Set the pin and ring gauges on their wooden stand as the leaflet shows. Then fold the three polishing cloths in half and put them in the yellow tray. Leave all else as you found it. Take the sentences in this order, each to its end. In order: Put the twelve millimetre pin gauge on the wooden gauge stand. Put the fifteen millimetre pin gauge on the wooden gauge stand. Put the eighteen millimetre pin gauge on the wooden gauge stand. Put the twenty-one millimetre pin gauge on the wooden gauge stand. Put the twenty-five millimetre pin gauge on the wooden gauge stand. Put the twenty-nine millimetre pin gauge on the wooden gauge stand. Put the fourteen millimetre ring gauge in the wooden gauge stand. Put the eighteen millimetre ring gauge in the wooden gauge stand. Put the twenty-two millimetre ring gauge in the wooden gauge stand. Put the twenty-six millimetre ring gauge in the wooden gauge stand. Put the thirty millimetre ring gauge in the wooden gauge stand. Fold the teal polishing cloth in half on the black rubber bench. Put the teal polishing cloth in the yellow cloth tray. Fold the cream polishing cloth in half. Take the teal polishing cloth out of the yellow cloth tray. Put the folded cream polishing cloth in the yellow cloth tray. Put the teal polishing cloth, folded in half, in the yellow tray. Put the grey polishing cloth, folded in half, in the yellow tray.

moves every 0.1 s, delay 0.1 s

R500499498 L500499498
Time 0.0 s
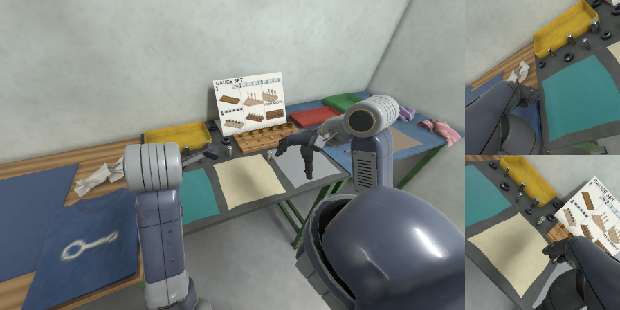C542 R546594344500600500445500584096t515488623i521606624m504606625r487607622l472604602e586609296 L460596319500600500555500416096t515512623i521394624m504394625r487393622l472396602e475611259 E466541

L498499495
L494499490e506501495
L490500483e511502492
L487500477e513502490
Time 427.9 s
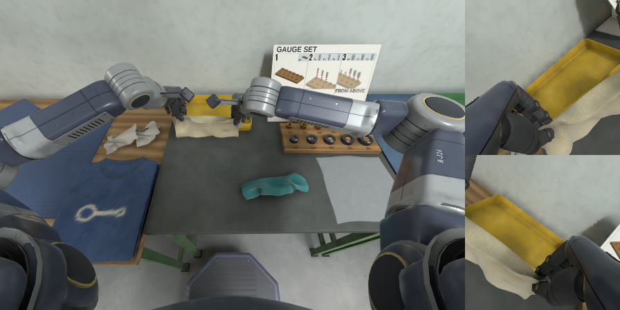C555 R504606361489599511490488599000t515540625i522551626m504549626r488547622l472549609e589560306 L459602362504599511485511402000t516464625i522450626m503449625r487453622l472451609e387565289 E500554

R502498502500496495500 L500508500500504500500
L501504499
L501501499
R501499499500500500500
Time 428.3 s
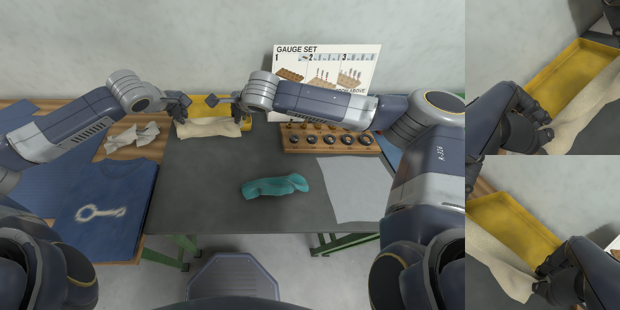C555 R505605362494599510485489598000t515540625i522551626m504549626r488547622l472549609e588558307 L460605363505599510481511402000t516464625i522450626m503449625r487453622l472451609e387568287 E500554

hold
hold
hold
hold
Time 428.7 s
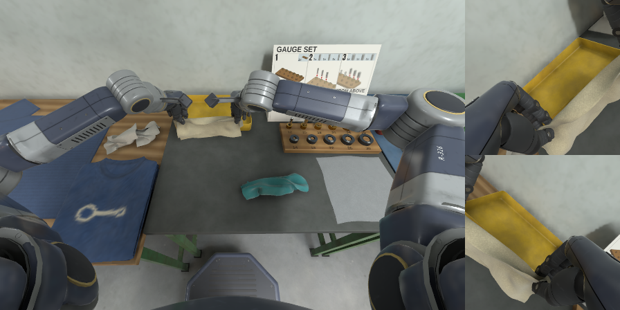C555 R505605362495599510485489598000t515540625i522551626m504549626r488547622l472549609e588558307 L459605363505599510481511402000t516464625i522450626m503449625r487453622l472451609e387568287 E500554

L500499499
hold
hold
hold
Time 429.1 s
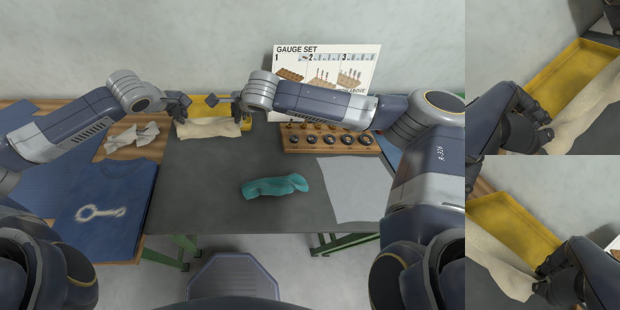C555 R505605362494599510485489598000t515540625i522552626m504549626r488547622l472549609e588558307 L459605363505599510481511402000t516464625i522450626m503449625r487453622l472451609e387568287 E500554

hold
L500500500
R501501501 L500502501
R501504503 L500505503
R501508506 L500507506
R501510507 L501509507e503502504
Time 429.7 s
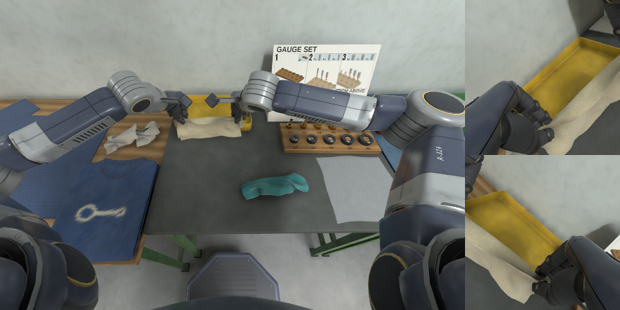C555 R505606363495599510485489598000t515540625i522552626m504549626r488547622l472549609e588559307 L459606364505599510481511402000t516464625i522450626m503449625r487453622l472451609e387569288 E500554

R501511508e498503501 L500511508
R501511509 L500511509
R501511510 L500512509
R501512509 L500512509
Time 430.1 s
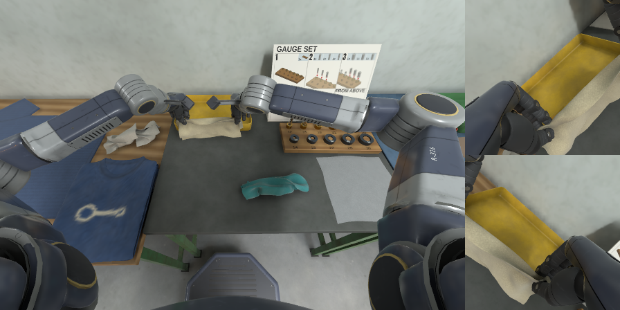C555 R505611367495599510485489598000t515540625i522552626m504549626r488547622l472549609e586560308 L459611368505599510481511402000t516464625i522450626m503449625r487453622l472451609e388570289 E500554

R501511510 L500511510
R501510510 L500510511
R501509511 L500510511
R501509511 L500509511
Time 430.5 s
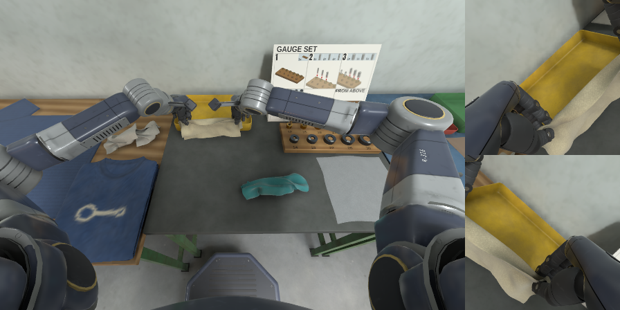C555 R505616371495599510485489598000t515540625i522552626m504549626r488547622l472549609e585564308 L459616373505599510481511402000t516464625i522450626m503449625r487453622l472451609e391573291 E500554

R501508512501500500500 L500508511501500500500
R501507512 L500507512e506500507
R501506512501500500500e493501503 L500506513501500500500
R501506513502500500500 L500505513502500500500
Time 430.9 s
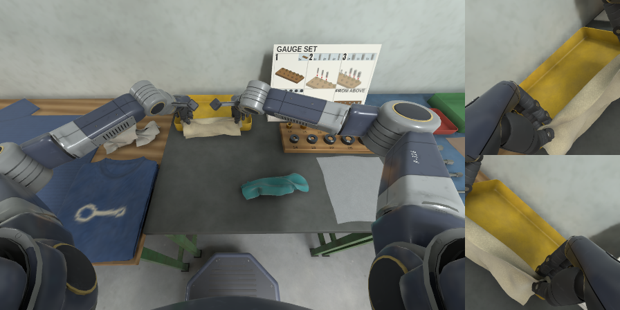C555 R505620377495599510485489598000t515540625i522552626m504549626r488547622l472549609e583566309 L459620378505599510481511403000t516464625i522450626m503449625r487453622l472451609e393574293 E500554

R501505514 L501506512
R501505514 L500505513
R501504514502500500500 L500504514502500500500
R501504514 L500504515
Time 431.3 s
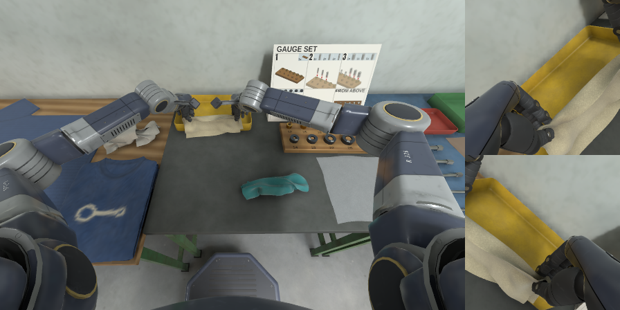C555 R505623384495599512484488598000t515540625i522552626m504549626r488547622l472549609e580567310 L460623384505599512481513403000t516464625i522450626m503449625r487453622l472451609e396575296 E500554

R501504514 L500504514
R501504514502500501500 L500504514502500500500
R501504514e491502503 L500504514
R501504514502500500500e489500504 L500505514
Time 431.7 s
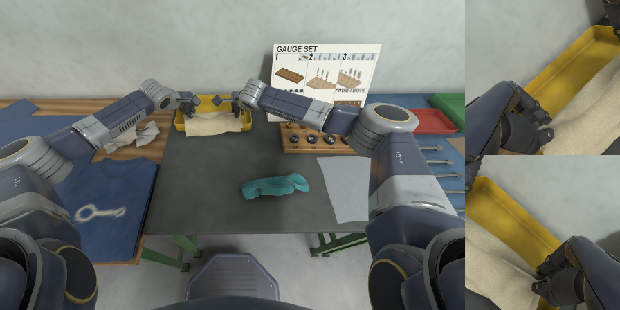C555 R505625390495599514484485598000t515540625i522552626m504549626r488547622l472549609e577569311 L460625391506599514481515403000t516464625i522450626m503449625r487453622l472451609e400577299 E500554

R501504514 L500505514502500500500
R501505513502500500500 L500505513503500500500
R501505513503500500500 L501505513503500501500
R502505513503500500500 L501505514503500501500e511500508
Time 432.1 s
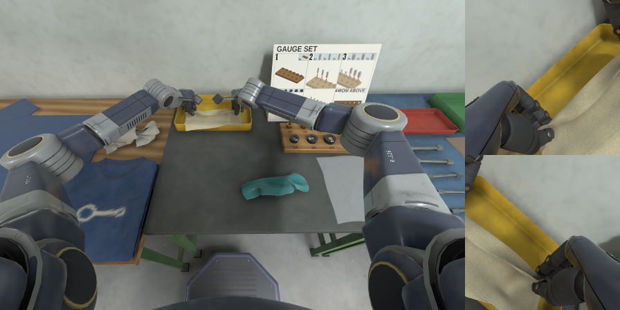C555 R506627397495599516484483597000t515540625i522552626m504549626r488547622l472549609e573570312 L460628398506598516481517403000t516464625i522450626m503449625r487453622l472451609e404578301 E500554

R501505514503500501500 L500505514503500500500e511500508
R501506514 L500505513
R501506513502500500500 L500506512502500500500
R501507512503500500500 L500507513503499500500
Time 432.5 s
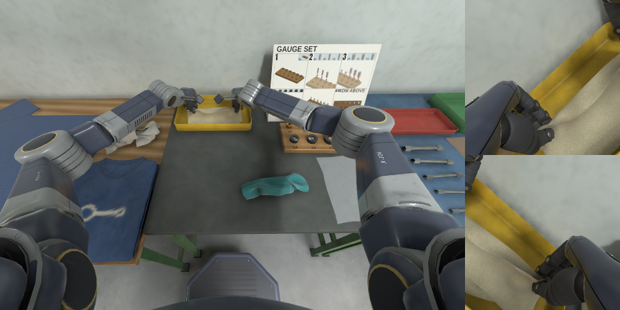C555 R506630404495598519484480597000t515540625i522552626m504549626r488547622l472549609e568572313 L460630405506598519480520404000t516464625i522450626m503449625r487453622l472451609e408578304 E500554

R501507512 L500507513
R502507513502500500500 L500507512502500500500
R501507513 L500507512
R501507512502501500500 L500507512502500500500
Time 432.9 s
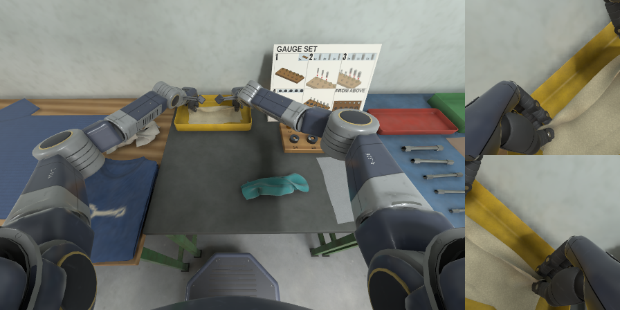C555 R506634410495597522484477596000t515540625i522552626m504549626r488547622l472549609e563574313 L460634411506597522481523405000t516464625i522450626m503449625r487453622l472451609e413580306 E500554

R501507511 L500507512
R501507510 L500507510
R501505507501500501500 L500505507501500501500
R502503504 L500503504
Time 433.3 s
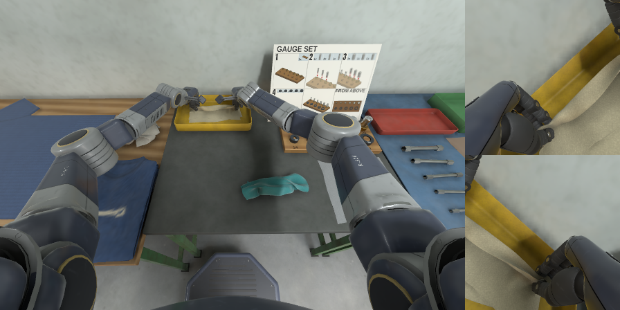C555 R506637416496597524485476596000t515540625i522551626m504549626r488547622l472549609e555577314 L460637417506597524481524405000t516464625i522450626m503449625r487453622l472451609e420581309 E500554

R502501501501500500500 L501501501501500500500
L500500499
R501499498
hold
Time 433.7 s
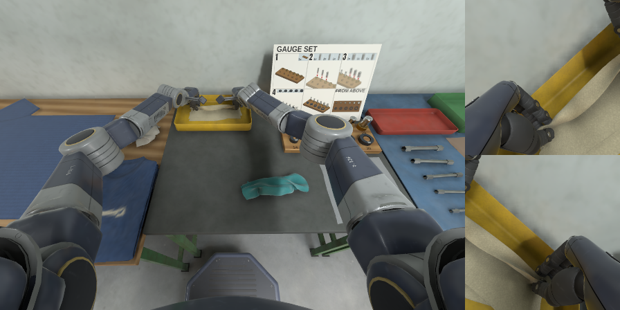C555 R506638418495597525485475596000t515540625i522551626m504549626r488547622l472549609e552577314 L460639419506597525481525405000t516464625i522450626m503449625r487453622l472451609e422582310 E500554

hold
R501499498501500500500 L501499499501500500500m501505498l500499500
R501499499502500500500t501514494i498493497m500500498r499505500l499505501 L501499500502500500500t500488496i499505498m501500499r500495500l499495500
R501499500503500500500t500498499i499506500m500511500r500510500l499511501 L500499500503500500500t499500499i499491501m500491500r500490500l499487501
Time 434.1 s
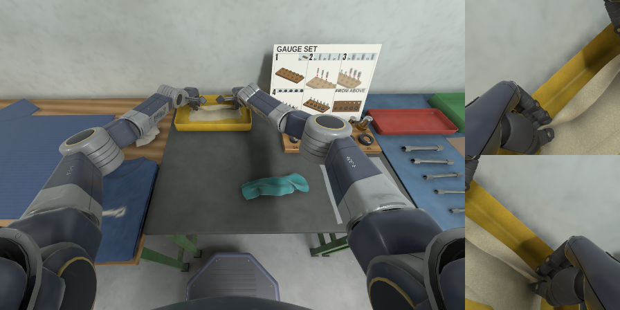C555 R506638418495597525485474595000t515540625i522551626m504549626r488547622l472549609e552578313 L460639419506597525481526405000t516464625i522450626m504449625r487453622l472451609e422582310 E500554

R501498500503500500500t500488500i499513500m500514500r499522502l500516500 L500499501503500500500t499509500i499484501m500485500r500478502l500480501
R500498500504500500500t500485500i500514499m500514500r500516501l501515499 L500498501504500500500t499512500i499486499m500486500r500484501l501485500
R500499501504500500500i500512499m500510500r500510499l501509499 L501498501504500500500i500489499r500490499
R500499500504500501500t500495500i500505499l500505500 L501499501504500500500t500504500i500496499m500497500l501497499
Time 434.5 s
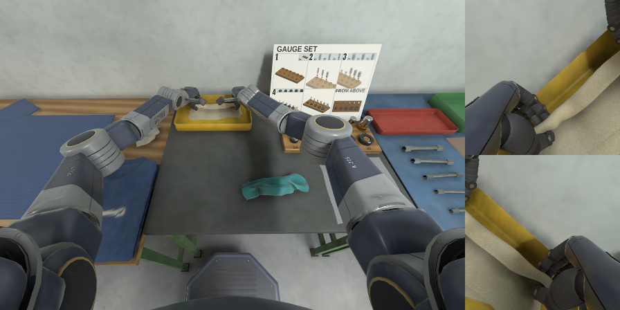C555 R507638419496595530485470594016t515531624i521563626m504562625r487565623l472565610e552578313 L460638420506595530481530407019t515470624i521437626m504435625r487435623l472433610e422583309 E500554

R499499500504499501500i500501500 L501499501503500500500
R500499500503499500500 L501499500503500500500
L501499499
R501499498501501500500 L500499498501500500500
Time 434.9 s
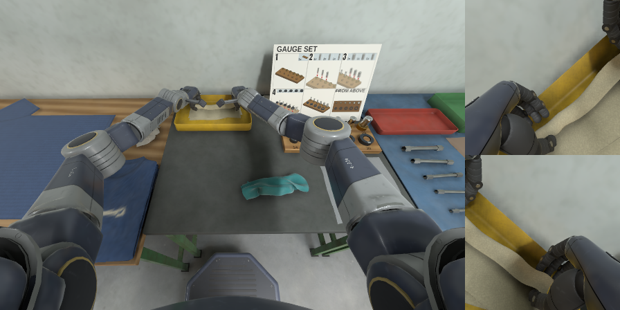C555 R506638421495594534484465592027t515526624i521567625m504568625r487568621l472569610e552579313 L460638422506594534481535408027t515474624i521432625m504432625r487432621l473430609e422584309 E500554

hold
R500499497
hold
hold
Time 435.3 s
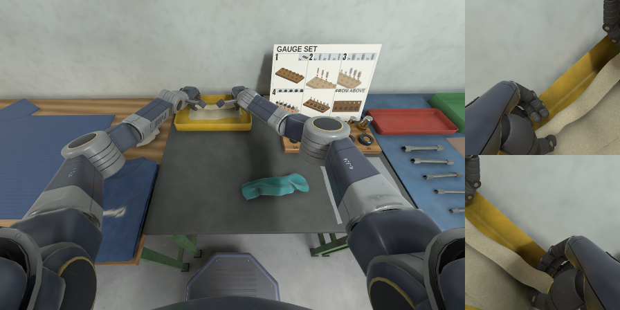C555 R506638421495593535485465592027t515526624i521567625m504568625r487568621l472569610e552579313 L460638422506593535481536409027t515474624i521432625m504432625r487432621l473430609e422584309 E500554

hold
R501498497
L502498497
hold
R501499497
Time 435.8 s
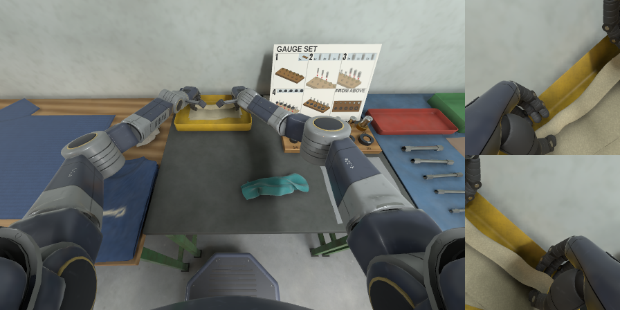C555 R506638421495593535485465592027t515526624i521567625m504568625r487568621l472569610e552579313 L460638422506593535481536408027t515474624i521432625m504432625r487432621l473430609e421584309 E500554

hold
hold
R501498497501500500500t500497500i500503500m500503500r500503500l500503500 L501499498501500500500t500502500i500498500m500498500r500497500l500497500
R501498497502500500500t500493500i500507500m500507500r500507500l500507500 L501498498502500500500t500507500i500493500m500493500r500493500l500493500
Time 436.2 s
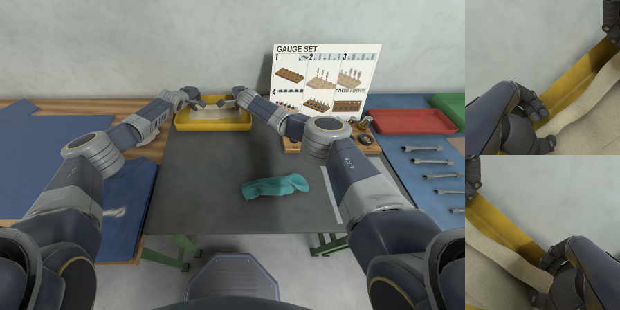C555 R507638421496593535485464592027t515526624i521567625m504568625r487568621l472569610e553579313 L460638422506593535481536409027t515474624i521432625m504432625r487432621l473430609e421584309 E500554

R501498498503500500500 L500498498504500501500m500494500e499499500
R500498498504500500500t500496500 L500498499505500501500
R500498499505500500500 L501497499505500500500
R500498499505500500500e500500500 L501498499505500499500
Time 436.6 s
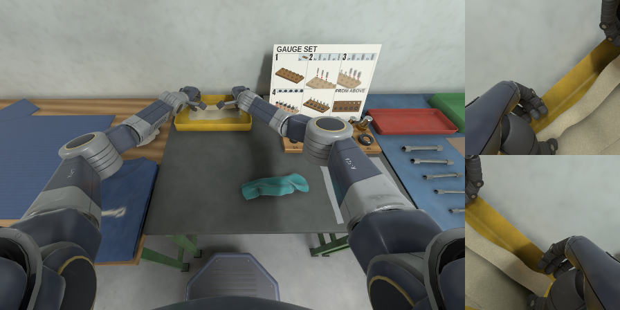C555 R507638421496592539485461591039t515520624i521574625m504574625r487574621l472576610e554579313 L460638422505592540480540411039t515480624i521426625m504426625r487426621l473423609e420585308 E500554

R500497499505500500500 L501498499505500500500
R500497499506500500500 L501498499505500500500
R501498499506500500500 L501497499505500500500
R501498499505500500500 L501498499505500500500
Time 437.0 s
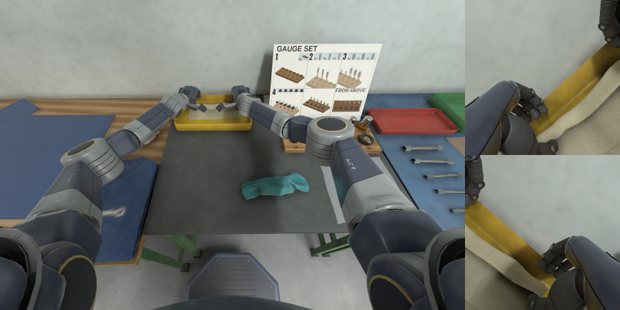C555 R506636422496588547484453587040t515520624i521574625m504575625r487575621l472576610e555579313 L460637423506588546481547414040t515481624i521426625m504426625r487425621l473423609e420588306 E500554

R500497500505500500500 L501497501506500500500
R500497502505500500500 L501497502506500500500
R500497504505500500500 L501497503505500500500
R500496505505500500500 L501497505504500500500
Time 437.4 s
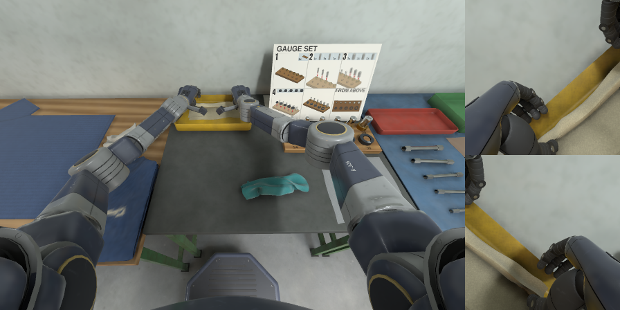C555 R506635423496585553484447583040t515520624i521574625m504575625r487575621l472576610e555581312 L460636424506584554481554418040t515481624i521426625m504426625r487425621l473423609e421594304 E500554

R501496504504500500500 L501497504503500500500
R501497502 L501497503503500500500
R501499500501500501500
hold
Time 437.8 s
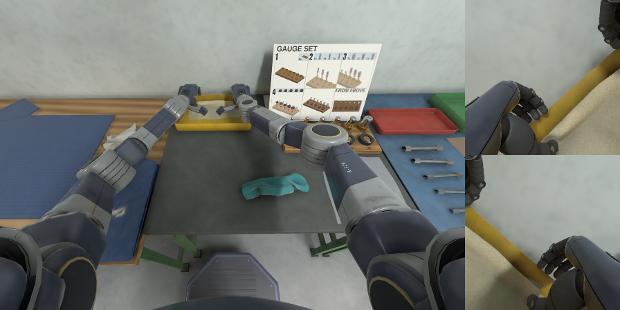C555 R506634426496582557484443580040t515520624i521574625m504575625r487575621l472576610e553583312 L460634427507581558481558421040t515481624i521426625m504427625r487425621l473423609e424596304 E500554

hold
R500498498
R500497498t500496500i500504500m500504500r500504500l501505500 L501498498t500504500i500496500m500495500r500496500l500496500
R501492496t500495500i500505500m500505500r500505500l501506500 L501493496t500505500i500495500r500495500l500495500
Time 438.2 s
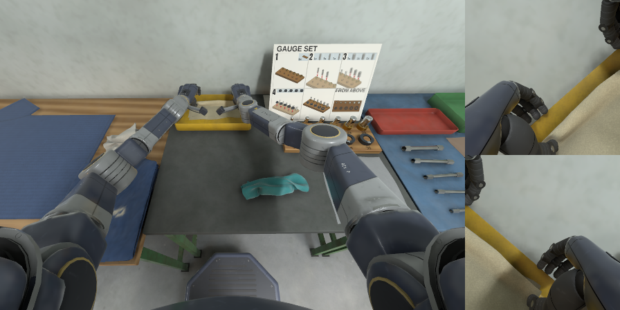C555 R506634426496581558485442580040t515519624i521574625m504575625r487575621l472576610e552583312 L460634427507581558481558421040t515481624i521425625m504426625r487425621l473423609e425596304 E500554

R502486493499500500500 L500487493499500500500
R502480489497500500500 L500482489497499500500e483487500
R502476485496500500500 L501477486496500500500m500499500e480485500
R504477480495500500500 L501477481495500500500e479486497
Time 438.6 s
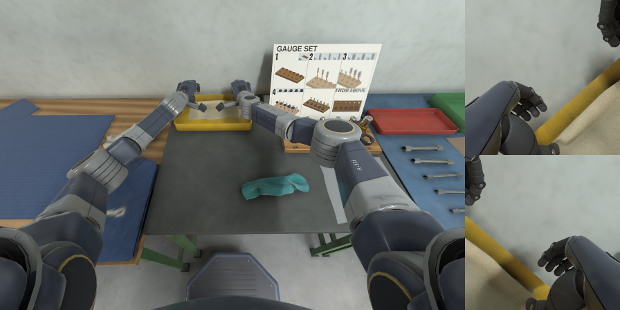C555 R506628423496583556485444582049t515515624i521579625m504579625r487579621l473582610e558580312 L460629424506583556481556419050t515485624i521421625m504421625r487421621l472418609e420594303 E500554

R506478475494500500500 L502479477494500500500
R506479473493499500500e525477500 L503480474493500500500
R506481472492499500500e521476500 L503482473493500500500
R507481472492500500500e520478498 L503481473493501500500
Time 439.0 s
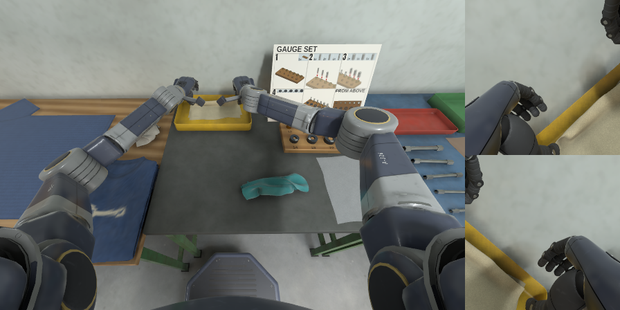C555 R508619412495588548484452586050t515515624i521579625m504580625r487579621l473582610e571572312 L460620414506587548482548414050t515486624i521421625m504420625r487421621l472418609e410590301 E500554

R507481472492500500500 L503481474493501500500
R508482472493500499500 L503482474493500500500
R509484473493500500500 L504484473493500500500
R512488473493500500500e518485493 L507487473493500500500e492490498
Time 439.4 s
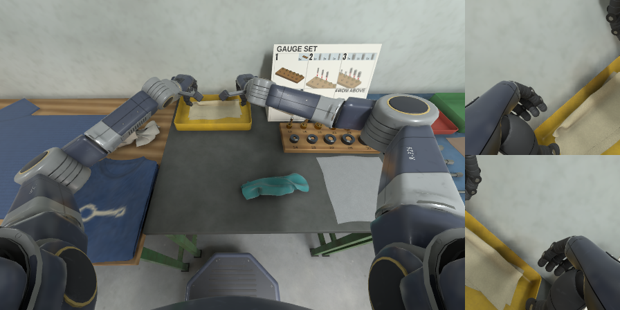C555 R511612400496592538484462591050t515515624i521579625m504580625r487579621l473582610e581563310 L461613402506592539481540410050t515486624i521421625m504420625r487421621l472418609e404586298 E500554

R514491472494500500500e519486491 L509489473494500501500e493490499
R516495472495500500500e520490490 L511493472495500501500e496495499
R518498473496500499500e520494488 L512497472495500501500e498500498
R519500473496500499500e520495487 L514499472495500501500e499500499
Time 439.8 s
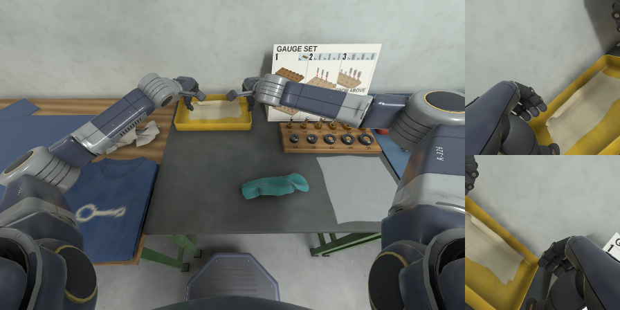C555 R517609388496595531484469594050t515515624i521579625m504580625r487579621l473582610e590557306 L465609390505595531481532407050t515486624i521421625m504420625r487421621l472418609e400583296 E500554

R519501472495500500500e519495487 L515500472496500500500
R520501472495500500500e520494485 L515501472496500500500
R520500473496500499500 L515501472495500501500
R519501472496500499500 L515501471495500501500
